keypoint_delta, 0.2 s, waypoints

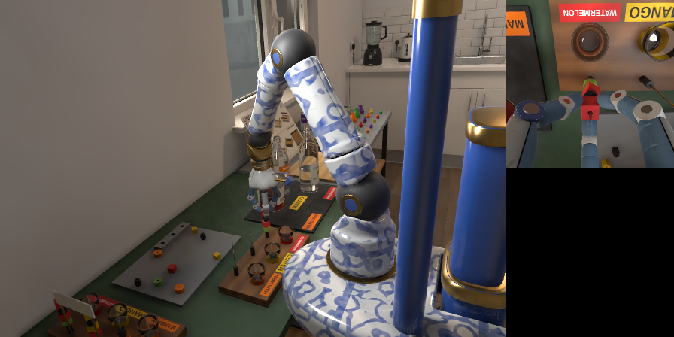R -14 582 1022, 0 100 0, -85 0 -52, 20, tips 0 -18 147, 17 9 147, -16 9 147. Base. Camera 707, -4 39 92, 100 9 0

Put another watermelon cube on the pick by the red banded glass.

R500500500488499492513499507t500502500i499499500m502499499 B500500500
